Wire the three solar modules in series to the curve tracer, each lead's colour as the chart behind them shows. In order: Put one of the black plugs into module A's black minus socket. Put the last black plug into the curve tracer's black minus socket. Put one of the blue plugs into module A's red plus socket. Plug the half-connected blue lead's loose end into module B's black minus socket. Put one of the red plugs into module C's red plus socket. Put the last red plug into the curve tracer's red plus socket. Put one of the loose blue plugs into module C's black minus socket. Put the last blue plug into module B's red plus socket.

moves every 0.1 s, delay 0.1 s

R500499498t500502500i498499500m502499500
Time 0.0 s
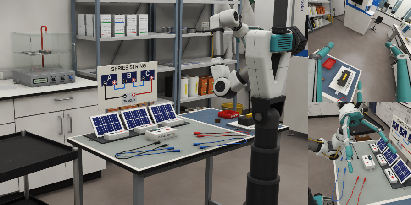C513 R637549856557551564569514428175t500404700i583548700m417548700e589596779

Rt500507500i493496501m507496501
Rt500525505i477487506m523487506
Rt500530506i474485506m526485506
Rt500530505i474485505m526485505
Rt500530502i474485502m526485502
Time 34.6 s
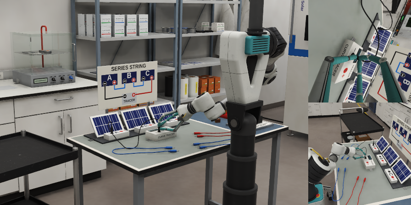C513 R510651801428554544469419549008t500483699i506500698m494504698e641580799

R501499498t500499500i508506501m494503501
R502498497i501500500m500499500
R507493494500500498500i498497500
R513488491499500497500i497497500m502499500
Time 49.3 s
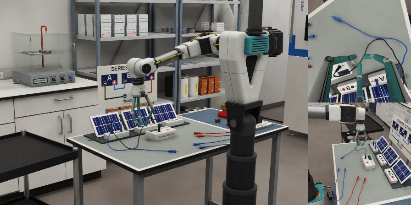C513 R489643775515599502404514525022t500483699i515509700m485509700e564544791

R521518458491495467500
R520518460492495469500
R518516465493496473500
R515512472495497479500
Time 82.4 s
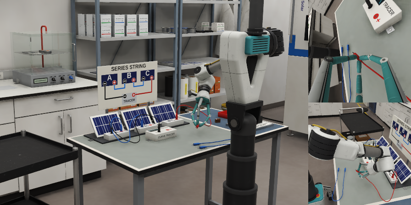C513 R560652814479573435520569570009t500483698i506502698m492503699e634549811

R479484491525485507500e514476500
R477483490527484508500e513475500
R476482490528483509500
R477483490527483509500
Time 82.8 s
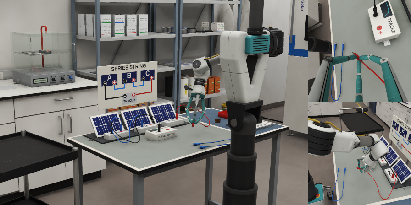C513 R552648813482589458497542591009t500483698i506502698m492503699e640539811

R478484490527483510500
R478485490527483510500
R478486489527483510500
R478487490527483509500
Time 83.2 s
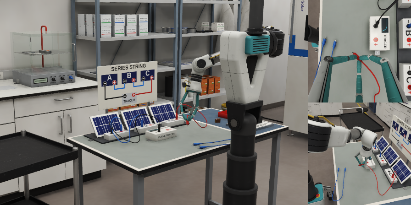C513 R545644812479596481477514596009t500483698i506502698m492503699e643536810

R478490490527483509500
R478492490528482509500
R479493490528482510500e500509500
R479493490528482510500e500513499
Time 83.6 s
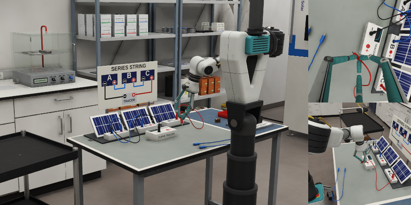C513 R536641811469594511456475586009t500483698i506502698m492503699e643538810

R479493491527483510500
R479494491527483510500
R480497492527483510500
R481499493524485509500
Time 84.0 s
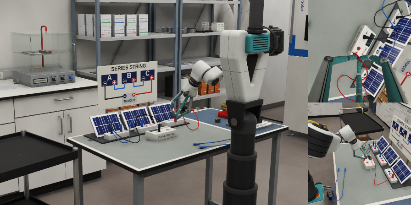C513 R528639810454583532444445563009t500483698i506502698m492503699e642544810

R484503494520487507500
R487509497513492505500e495515500
R491514500508495503500
R494514501
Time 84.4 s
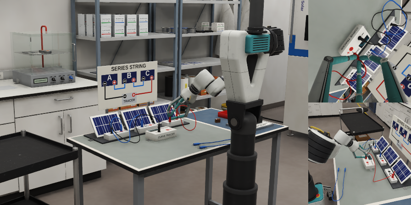C513 R523640809446574540442432545009t500483698i506502698m492503699e640549810

R497511501
hold
R499502499
hold
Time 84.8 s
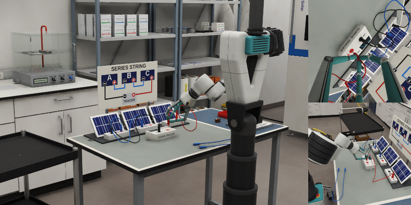C513 R522644810444572541442431543009t500483698i506502698m492503699e638552810

hold
hold
R501503498502498500500
R501506498505496499500
R501506498e504508498
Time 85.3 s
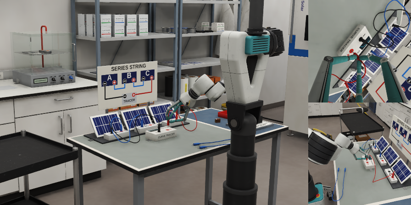C513 R522645810444572541442430542009t500483698i506502698m492503699e638553809

R500503498
R499501500
R498502502e505506498
R497503503
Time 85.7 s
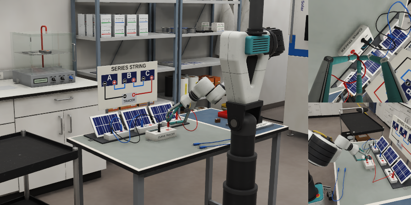C513 R522646810444571542440430538009t500483698i506502698m492503699e638555809

R498503503
R499502501
R499502499
hold
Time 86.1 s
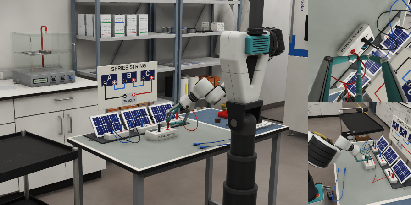C513 R521648811444571542440430538009t500483698i506502698m492503699e638557809

hold
hold
R501503498
R502507497
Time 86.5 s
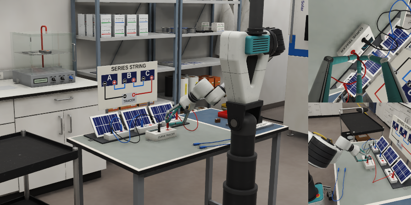C513 R521648811443571542440430538009t500483698i506503698m491503699e638557809

R503510497
R503511497
R503512497
R503514496
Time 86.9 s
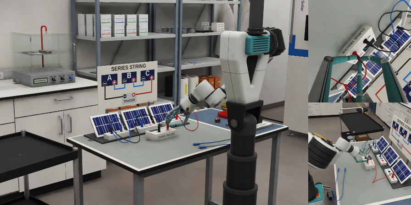C513 R522650811443571542440429538011t500483698i505505698m490506699e638558808

R504515496
R504517496
R505519497
R504518497
